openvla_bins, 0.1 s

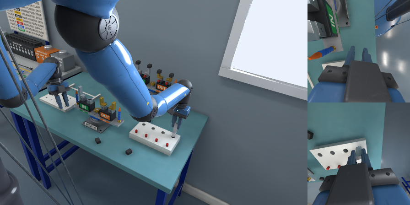R 117 117 1075, -10 83 54, 88 32 -34, 19. L -487 15 1128, 15 93 32, -70 33 -63, 25. Base. Camera 779, 10 -83 -55

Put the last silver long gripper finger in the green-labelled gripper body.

125 122 126 128 131 130 0 128 128 128 128 128 128 69 128 128 128
